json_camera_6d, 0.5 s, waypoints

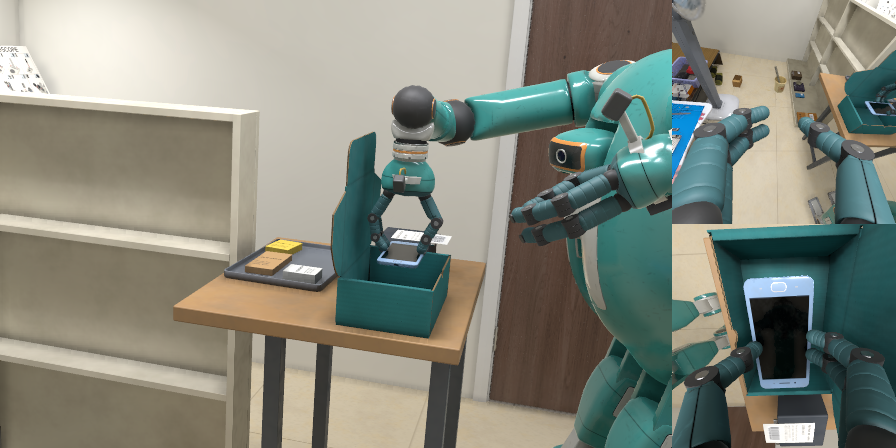R 116 34 1305, -6 97 22, -97 -11 23, 48, tips 0 -33 146, 12 32 147, -12 32 147. L 202 -10 769, -81 36 46, 35 -34 87, 32, tips 0 25 146, 12 -24 147, -12 -24 147. Base. Camera 447, 5 -97 -23
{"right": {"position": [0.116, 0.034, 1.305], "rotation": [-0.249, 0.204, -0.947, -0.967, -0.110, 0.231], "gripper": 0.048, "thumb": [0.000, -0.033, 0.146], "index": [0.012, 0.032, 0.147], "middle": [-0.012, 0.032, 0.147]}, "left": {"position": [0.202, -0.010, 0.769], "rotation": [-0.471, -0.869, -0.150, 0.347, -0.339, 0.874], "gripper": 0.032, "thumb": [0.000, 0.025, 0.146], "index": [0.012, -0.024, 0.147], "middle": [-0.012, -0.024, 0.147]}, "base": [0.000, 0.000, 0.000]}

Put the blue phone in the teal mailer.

{"right": {"position": [0.107, 0.122, 1.327], "rotation": [-0.249, 0.206, -0.946, -0.967, -0.107, 0.231], "gripper": 0.034, "thumb": [0.000, -0.019, 0.143], "index": [0.012, 0.022, 0.145], "middle": [-0.012, 0.022, 0.145]}, "left": {"position": [0.203, -0.010, 0.770], "rotation": [-0.472, -0.869, -0.149, 0.347, -0.339, 0.874], "gripper": 0.032, "thumb": [0.000, 0.025, 0.146], "index": [0.012, -0.024, 0.147], "middle": [-0.012, -0.024, 0.147]}, "base": [0.000, 0.000, 0.000]}
